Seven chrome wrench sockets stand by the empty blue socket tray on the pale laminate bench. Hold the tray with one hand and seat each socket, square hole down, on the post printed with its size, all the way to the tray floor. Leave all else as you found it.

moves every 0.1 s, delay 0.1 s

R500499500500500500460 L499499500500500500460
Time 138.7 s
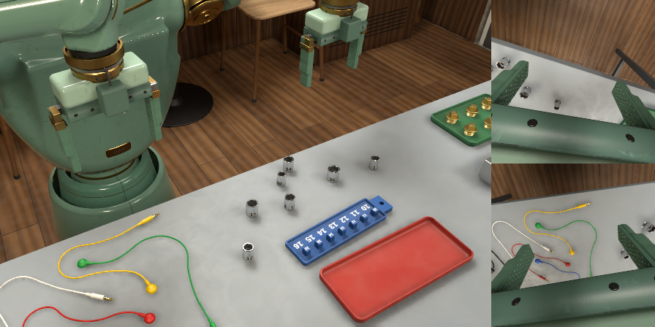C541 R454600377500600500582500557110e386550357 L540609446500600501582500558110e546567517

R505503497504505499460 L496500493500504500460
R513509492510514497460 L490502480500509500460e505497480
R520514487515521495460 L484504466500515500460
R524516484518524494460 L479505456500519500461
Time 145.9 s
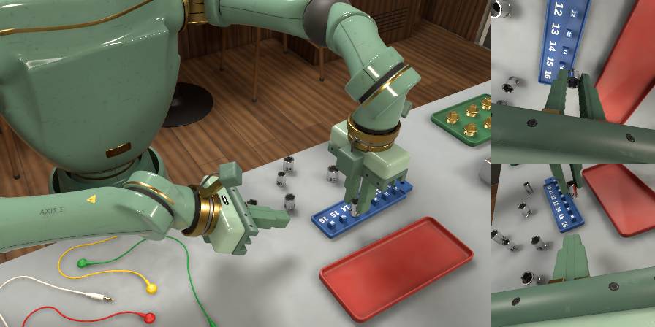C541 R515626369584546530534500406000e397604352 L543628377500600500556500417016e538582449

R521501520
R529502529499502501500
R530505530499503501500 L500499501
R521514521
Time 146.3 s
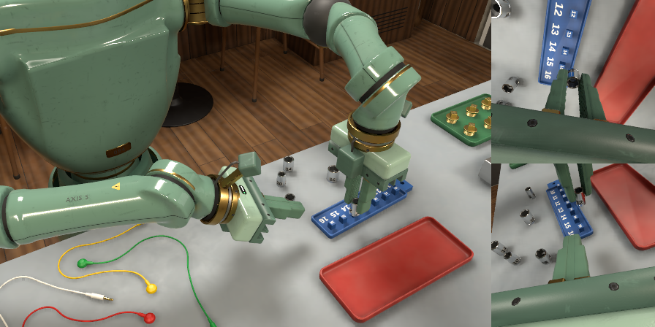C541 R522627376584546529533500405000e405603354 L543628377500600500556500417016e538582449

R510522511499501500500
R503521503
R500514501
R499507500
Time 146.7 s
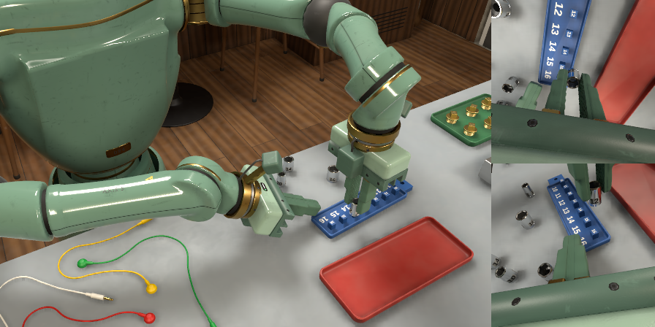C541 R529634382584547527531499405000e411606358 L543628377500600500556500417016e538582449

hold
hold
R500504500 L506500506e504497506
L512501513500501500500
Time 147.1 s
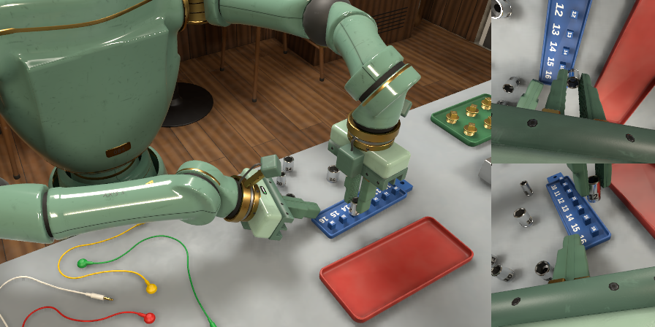C541 R529636382585546527531499405000e411607358 L543628377500600500556500417016e538582449

L515501517
L515502516500501500500
L515501516501502500500
L515502516
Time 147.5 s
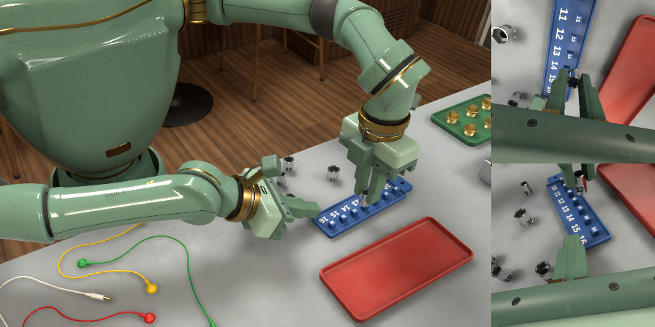C541 R529636382585546527531499405000e411607358 L549629383500600499555500416016e542582455

L513504514500501500500
L511506512500501500500
L507508507
L502509502
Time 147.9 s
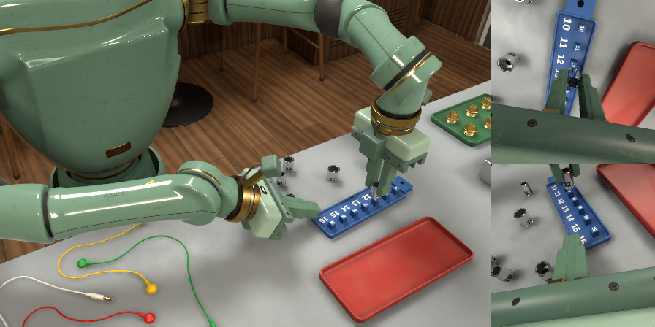C541 R529636382585546527531499405000e411607358 L555630389500600500553500415016e545584461

L500508500
L500507500
L500508500
L500512500
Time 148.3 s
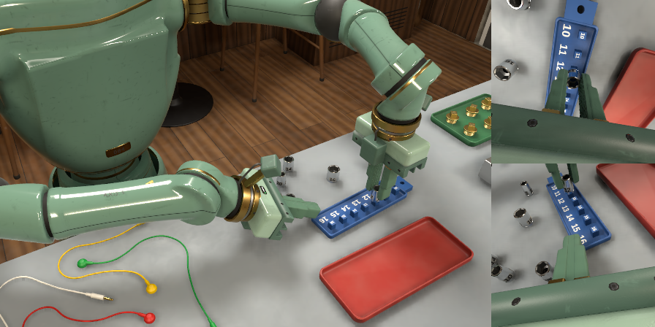C541 R529636382585546527531499405000e411607358 L555633390500600500553500415016e545585461

L500507500
hold
hold
hold
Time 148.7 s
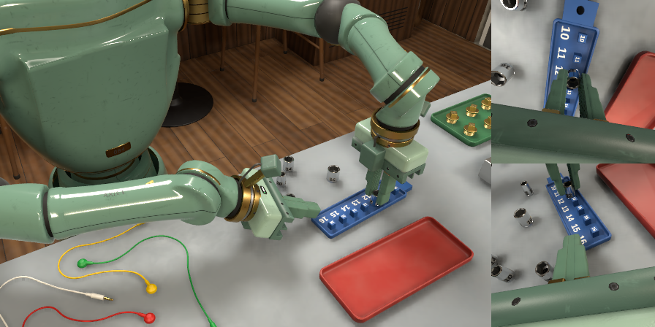C541 R529636382585546527531499405000e411607358 L555636390500600500553500415016e545587461

L499501500500500500513
hold
hold
hold
R499496499 L500492500
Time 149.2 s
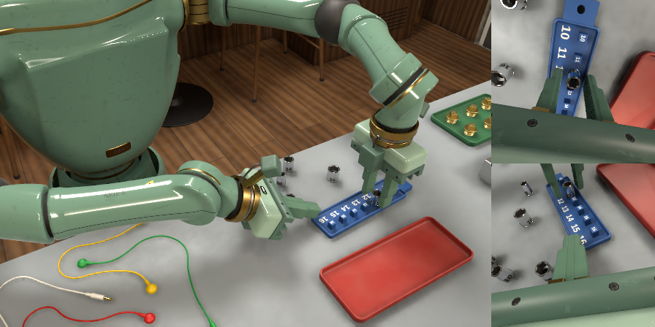C541 R529636382585546527531499405000e411607358 L555637390500600500553500415029e545587461

R498483499 L499478500
R491475491 L488470499500499500500
R477479477 L469471497500497500500
R471488469 L454479494500495500503
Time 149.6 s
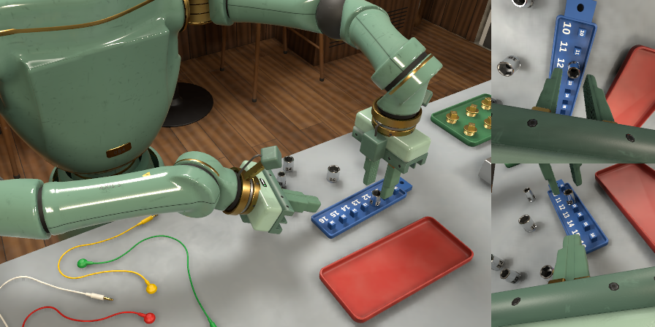C541 R528631381584547527531499405000e410604356 L555631390500600500553500415029e545583461

R475495472 L448487493500494500500
R484498482 L445491493500494501500
R493499493 L444492493500494501500
L451493494500495500500
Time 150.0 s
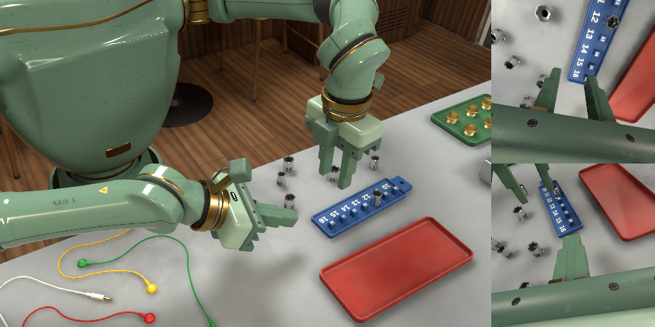C541 R518627369584547527531499405000e399603352 L535623387501600500559499419032e543577458

L461494496500496501500
L475496497
L488498499501499501500
hold
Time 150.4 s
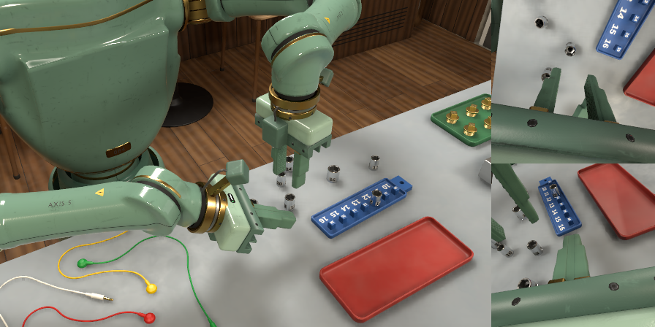C541 R517627369584547527531499405000e399603352 L516620385500600500565500424032e539573453

L499500500500500500500
hold
hold
L502507504500507500500
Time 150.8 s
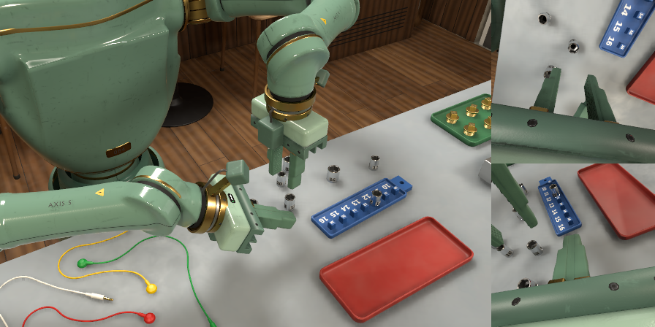C541 R517627369584547527531499405000e399603352 L515620385500600500565500424032e539572453

L505515507500514500500
L506520508500517500500
L505519507500517500500
L504520506500518500500
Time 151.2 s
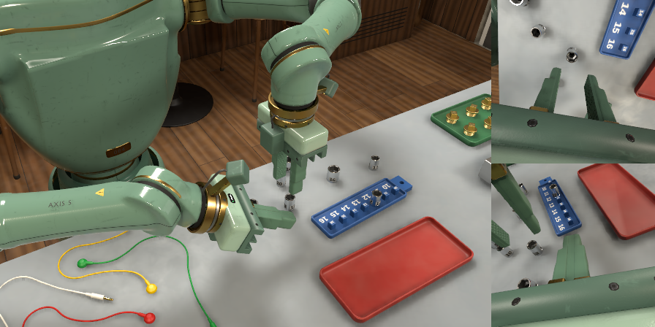C541 R517627369584547527531499405000e399603352 L517624386500600500554500416032e541577455

L504520506500518500500
L502520504500517500500
L500517502500514499500
L500510501500509499500
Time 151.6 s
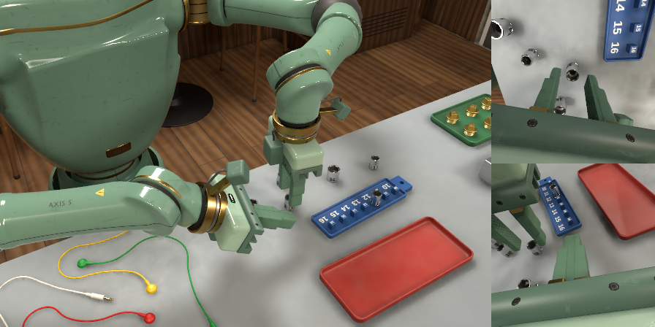C541 R517627369584547527531499405000e399603352 L518634389500600500527500404032e543586457

L500504500
L500500500
L499499501500499500468
hold
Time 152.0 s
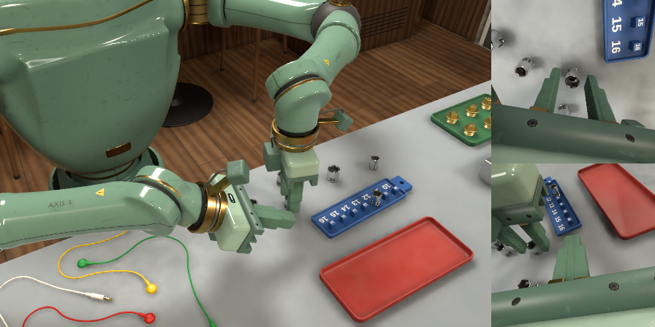C541 R517627369584547527531499405000e399603352 L518637389500600500519500402032e543588457

hold
hold
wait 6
L500488501499498500500
R501499502 L502477501499494500500
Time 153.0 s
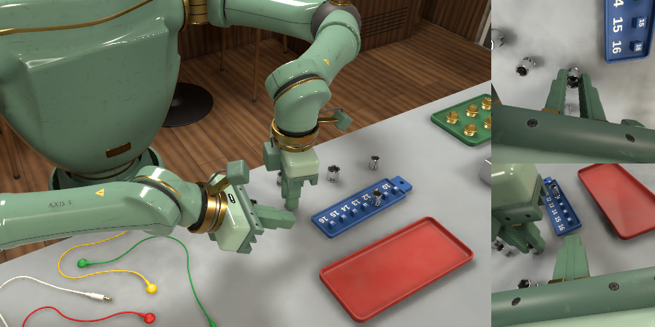C541 R517627369584547527531499405000e399603352 L518637389500600500520500402017e543588457

R508499511 L512471500500490500500
R517500520 L525473499501487500500
R524502528 L538484498500487501500
R526505531 L545494497500488500500
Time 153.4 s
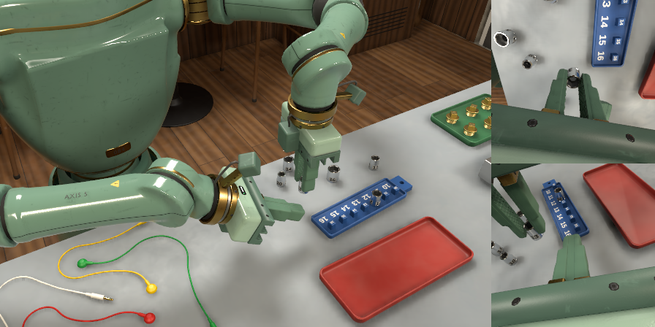C541 R522627374584547527531499405000e403603353 L526626388500600500535500407017e543581458

R518514521 L546501497500488500500
R507521510 L544503497499489499500
R501520503 L536506498499491499500
R500513501 L526507499500494499500
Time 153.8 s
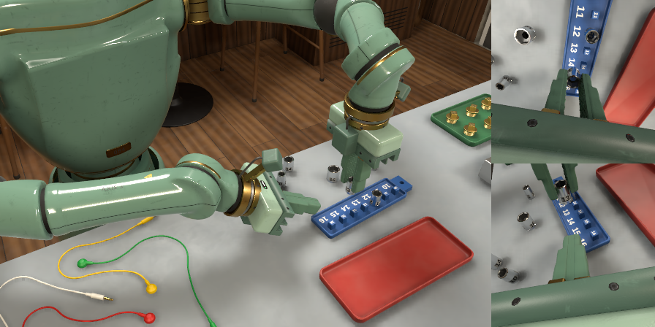C541 R528634382584547527531499405000e411605358 L545626387499600500551500414017e544581459

R499506500 L513504500500497499500
hold
L500500500
hold
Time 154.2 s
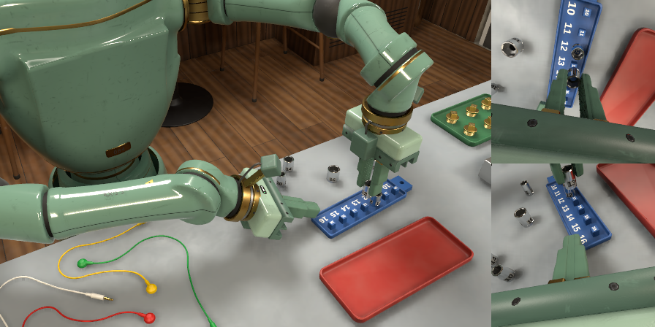C541 R529636382584546527531499405000e411607358 L550628387500600500554500416017e543582458

hold
hold
L499507500
L499513500
L500512500
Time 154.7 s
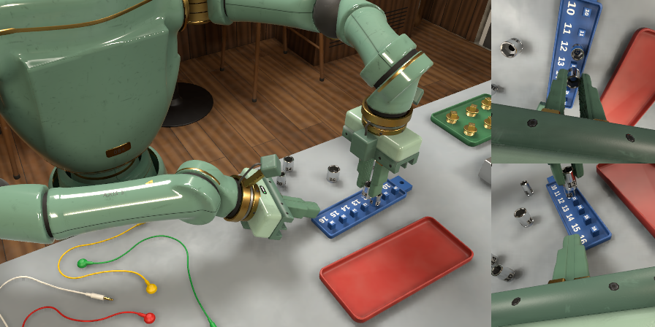C541 R528636382585546527531499405000e411607358 L550629387500600500554500416017e544583458

L500508500
L500506500
L500506500
R500504500 L500507500
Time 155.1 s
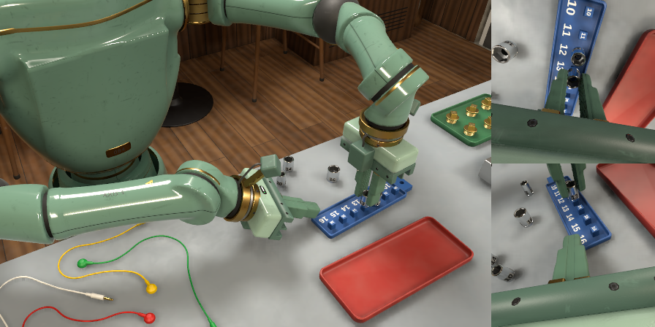C541 R529636382585546527531499405000e411607358 L550634387500600500554500416017e544586459

L500508500
L500506500
hold
hold
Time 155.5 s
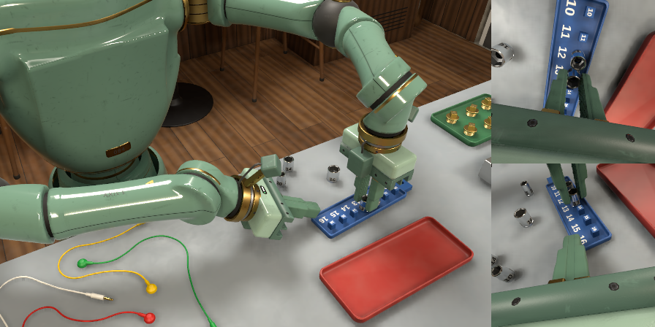C541 R529636382585546527531499405000e411607358 L550636387500600500554500416017e544587459

L499501500500500500513
hold
hold
hold
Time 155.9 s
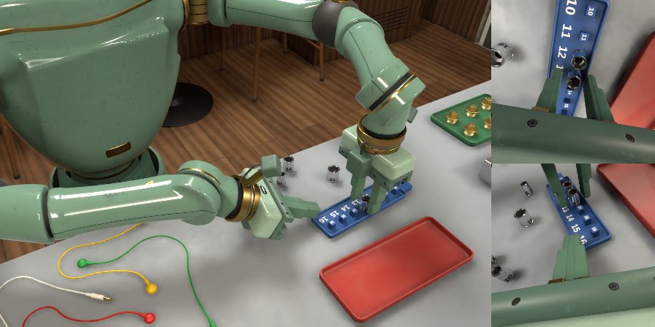C541 R529636382585546527531499405000e411608358 L550637387500600500554500416030e544587459

L500497500
L500487501
L499476502500501500500
L495473507500507500500
L491476512500513500506
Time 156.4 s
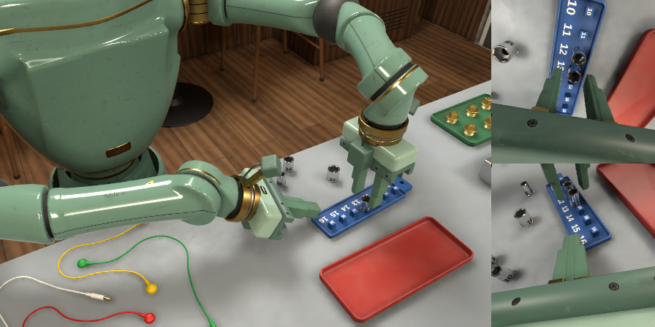C541 R529636382585546527531499405000e411607358 L550633387500600500554500416030e544585459

L489484515500516500500
L488491516501517500500
L487495516501518500500
L487495516500518500500
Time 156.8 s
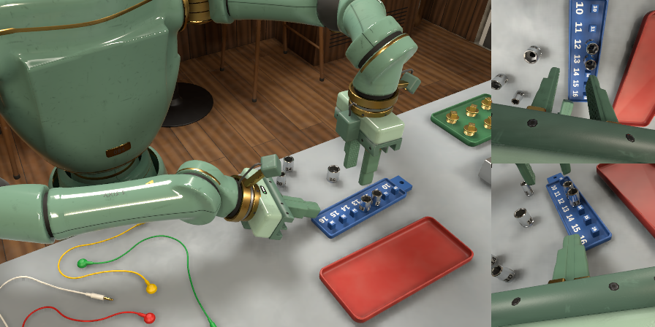C541 R529636382585546527531499405000e411608358 L545624393500600500534500406036e546582464

L487496516500518501500
L488496516501518501500
L488496516501517500500
L487495516501517500500
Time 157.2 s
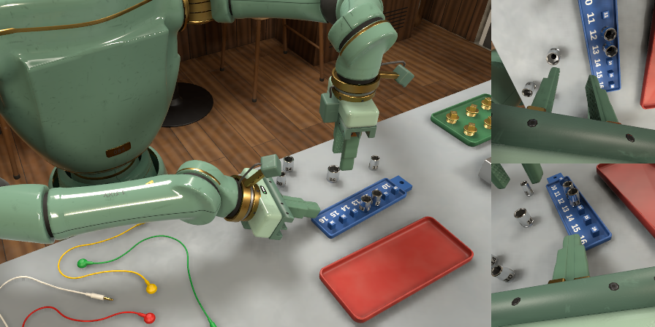C541 R529636382585546527531499405000e411608358 L540622399500600499511499401036e548582470

L488495516501517500500
L490496514500515500500
L494498509500509500500
hold
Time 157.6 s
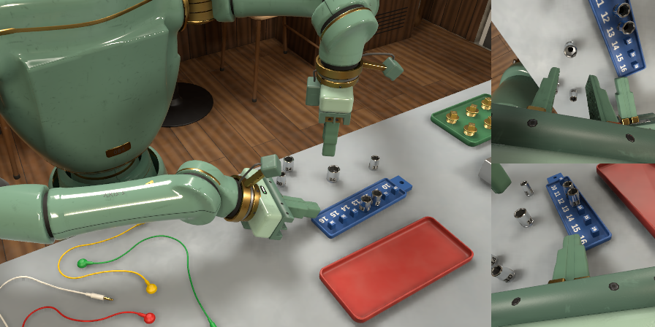C541 R529636382585546527531499405000e411607358 L535620406501600499483500401036e550582475

L499500500501501501500
hold
hold
hold
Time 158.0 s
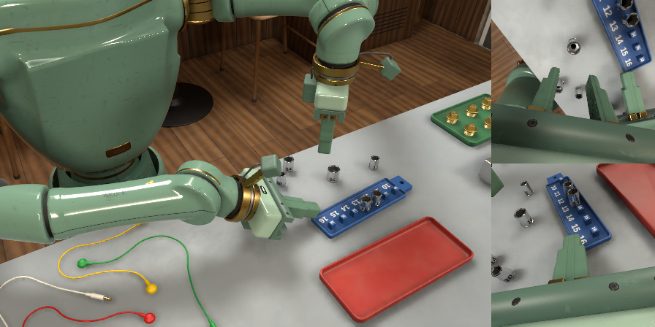C541 R529636382585546527531499405000e411607358 L534620407500600500480500402036e550582476

hold
hold
hold
L500500499
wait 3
L506511500500495500500
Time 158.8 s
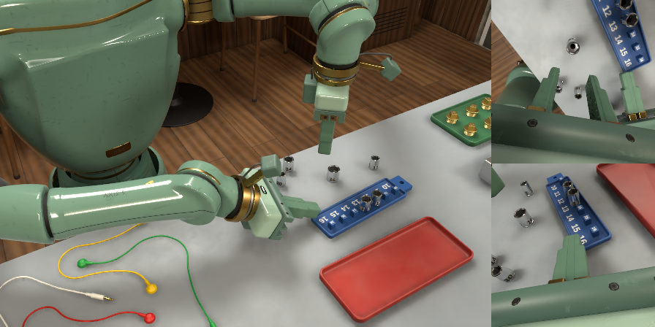C541 R529636382585546527531499405000e411607358 L534620407500600500480500402036e550582475

L511522500500490500500
L513529500500487500500
L511529500499487500500
L507526500499489500500
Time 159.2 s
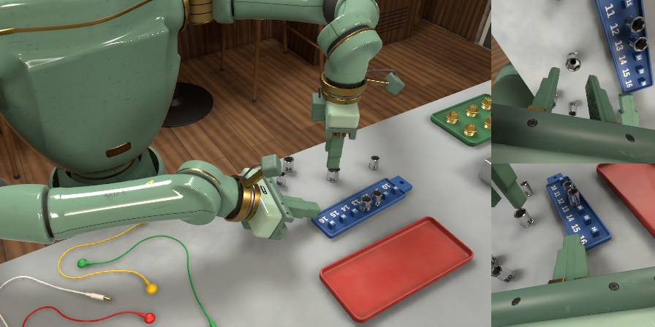C541 R529636382585546527531499405000e411607358 L538628406500600501492501400036e550586476

L503521500500491500500
L501512500
hold
hold
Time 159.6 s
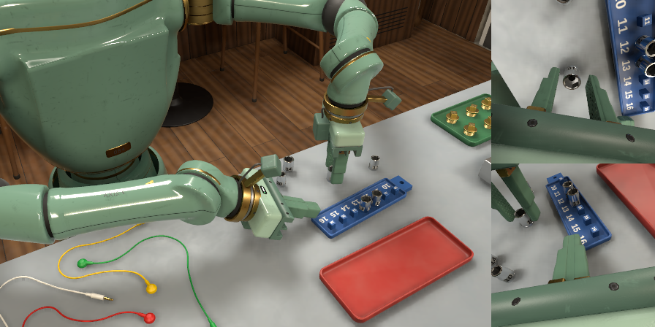C541 R529636382585546527531499405000e411607358 L540637406500600500505500400036e551591477

L500499501500500500464
hold
L500500500
hold
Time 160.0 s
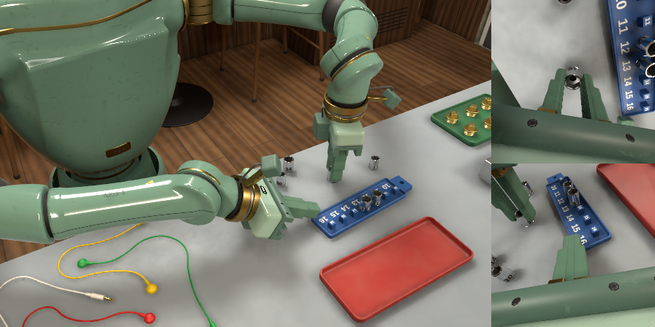C541 R529636382585546527531499405000e411607358 L540637407500600500505500400021e551591478

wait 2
L500489500500502500500
L499478498500504500500
L497472489500507500500
L496473477500509500500
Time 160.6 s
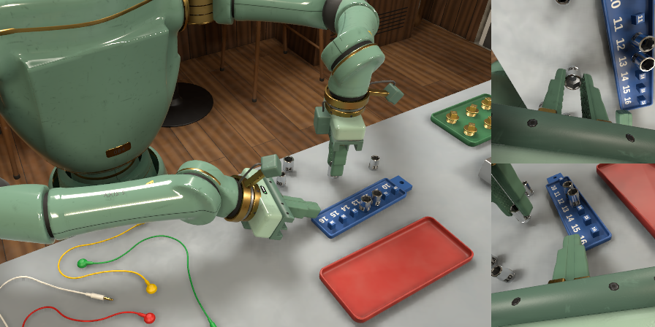C541 R529636382585546527531499405000e411607358 L540634406500600500503500400021e551589477

L494483465500509500500
L493495457500508499500
L492502454499508499500
L493504457499508499500
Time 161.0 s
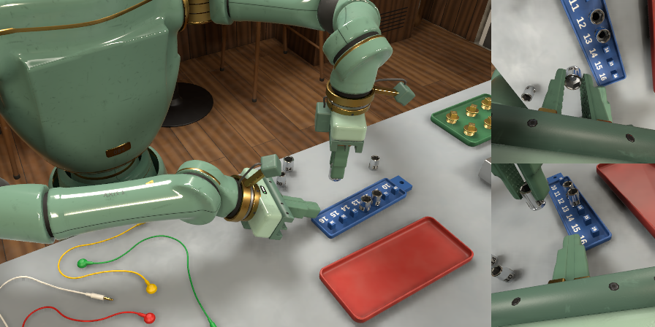C541 R529636382585546527531499405000e411607358 L537625393499600501489501401021e546585463

L494506466499506499500
L496507476499504500500
L498505488499503500500
hold
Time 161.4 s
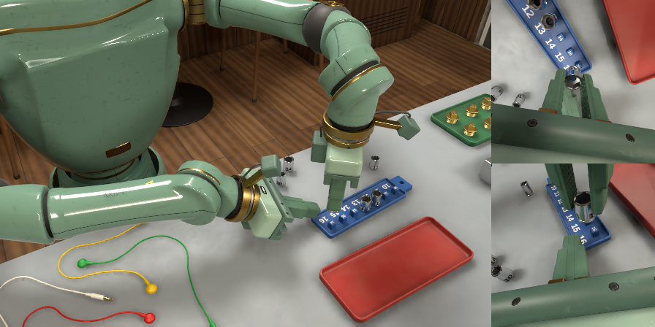C541 R529636382585546527531499405000e411607358 L535627379500600501481501402021e537586448

hold
hold
L500507500
L500513500
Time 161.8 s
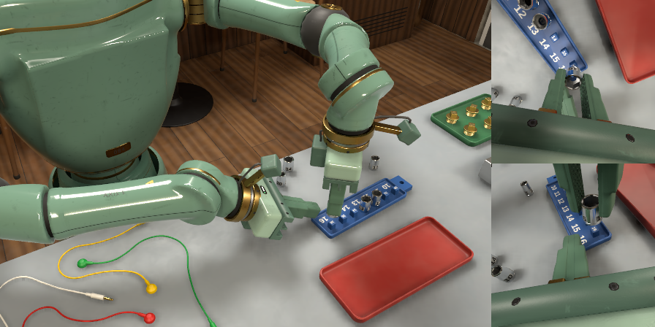C541 R529636382585546527531499405000e411607358 L535628377500600500479500402021e537587448

L501513500
L501508500
L500506500
L499506500
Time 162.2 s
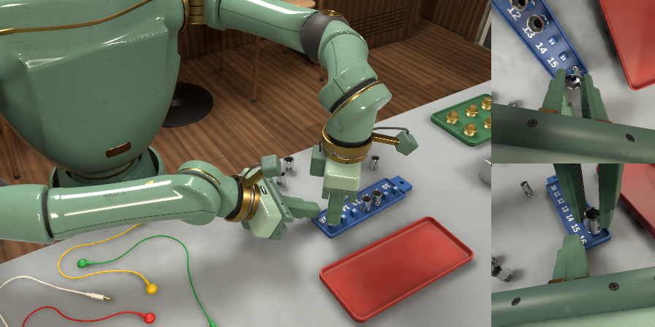C541 R529636382585546527531499405000e411607358 L535633377500600500479500402021e537590448

L500507500
L500508500
L500506500
hold
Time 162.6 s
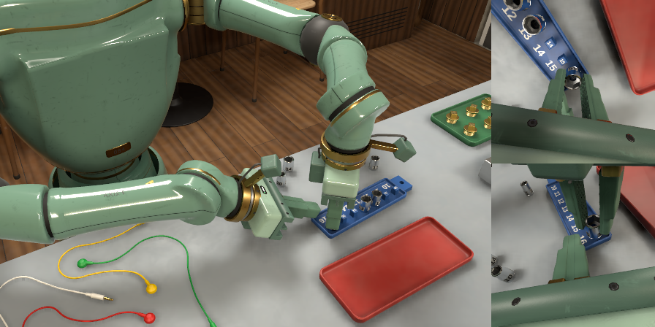C541 R529636382585546527531499405000e411607358 L535636377500600500479500402021e537592448

hold
L500502500500500500513
hold
hold
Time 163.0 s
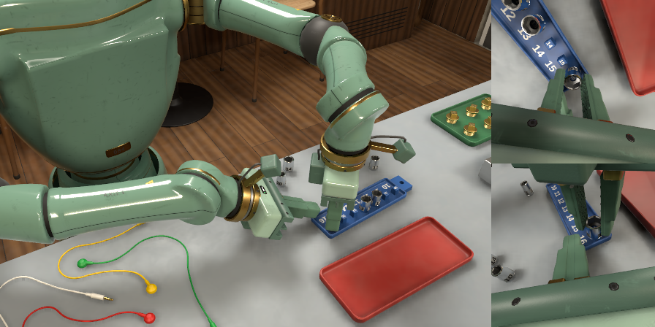C541 R529636382585546527531499405000e411607358 L535636377500600500479500402022e537592448

hold
R499502500 L500499501
R499493499
R498483497 L500497500
R493477486 L499485500
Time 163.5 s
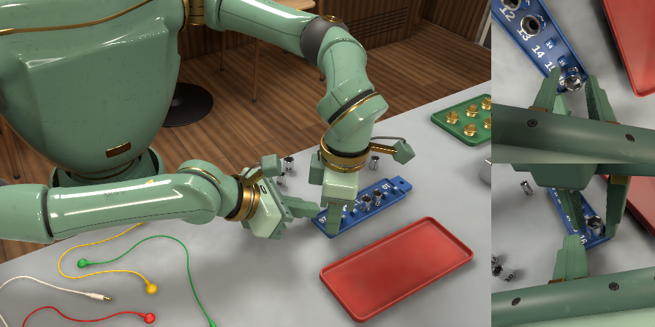C541 R529635382584547527531499405000e411607358 L535637377500600500479500402034e537592448

R485481474 L496474501500498500500
R481488464 L489473501500492500500
R479495460 L482478502500487500500
R479499459 L478486503500483500500
